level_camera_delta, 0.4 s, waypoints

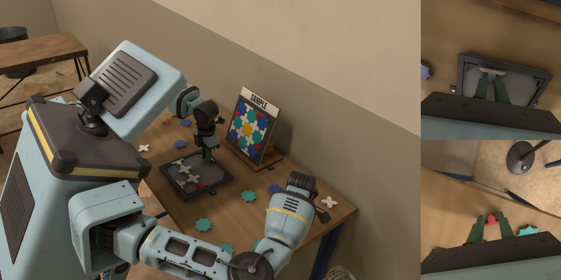R 246 857 653, 0 100 1, -40 1 -92, 30. L -17 845 1000, 0 100 -1, 56 0 -83, 15. Base. Camera 878, 0 60 80, 100 0 0

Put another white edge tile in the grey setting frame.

R500505500500501500500 L500505500500501500496 B500500500
